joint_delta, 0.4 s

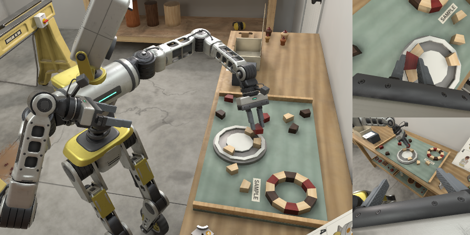R joints 70 42 -14 136 -77 89 10, 302 -85 363, 33 79 -53, 95 -26 19, 110. L joints 79 87 -84 103 -83 51 -16, 467 402 93, 49 -27 -83, -48 -88 0, 27. Torso joints 425. Base. Camera 945 -462 925, -57 53 -63, 72 69 -7

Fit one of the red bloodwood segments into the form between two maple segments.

L493497495499502488492490 B500500500
